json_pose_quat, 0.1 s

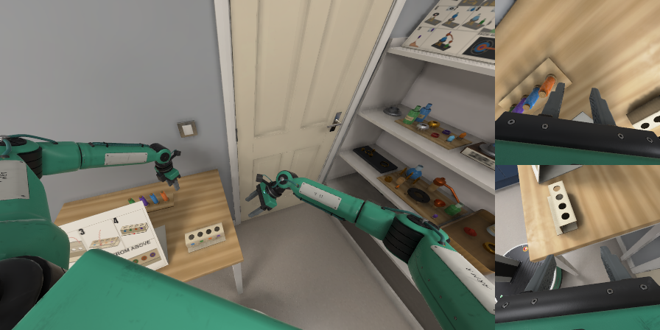R 535 138 146, -31 63 -71, 90 45 0, 70. L 546 537 134, 0 1 -100, -26 -97 0, 40. Base. Camera 136 27 794, 69 21 -69, 29 -96 0
{"right": {"position": [0.535, 0.138, 0.146], "rotation": [0.323, -0.487, -0.786, -0.200], "gripper": 0.070}, "left": {"position": [0.546, 0.537, 0.134], "rotation": [0.003, -0.992, 0.129, 0.002], "gripper": 0.040}, "base": [0.000, 0.000, 0.000]}

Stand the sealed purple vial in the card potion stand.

{"left": {"position": [0.522, 0.585, 0.132], "rotation": [0.004, -0.992, 0.130, 0.002]}}
